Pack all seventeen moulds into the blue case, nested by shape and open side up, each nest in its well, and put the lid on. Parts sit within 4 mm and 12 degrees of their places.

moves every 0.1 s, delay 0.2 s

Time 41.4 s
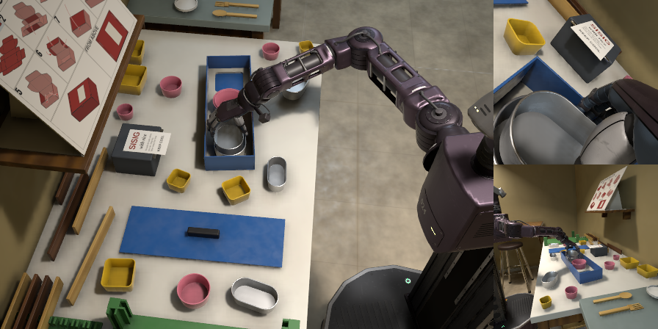C552 R488783496496600500400496498076t513492604i518580605m504581605r490582602l477573592e576728518

R502499498
R503499496
hold
hold
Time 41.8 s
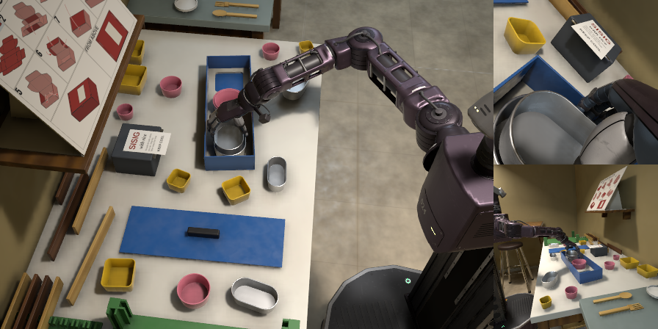C552 R489784495496600500400496498076t513492604i518580605m504580605r489581602l477573592e576728518

hold
Rt500513503i500491501m500495500r500498500
Rt499500500i500500501m500499500r500500501
R501498499t500498499i500502500m500502500r500502500l500501500
R501497499t500497498i500504500m500505500r500505500l500502500
Rt499493496i500511497m500512498r500511498l500509497
Rt500495497i500511497l500514494
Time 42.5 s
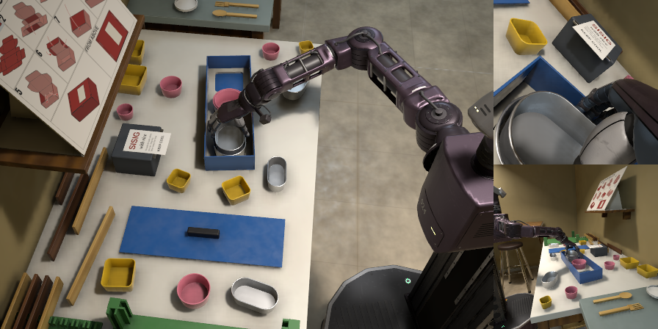C552 R489783495496600500400496498079t513490603i518582605m504582605r489583602l477574591e577728518

Rt500500501i500507498
Rt500502501i500502499
R500498499l500504498
R500494498l500503498
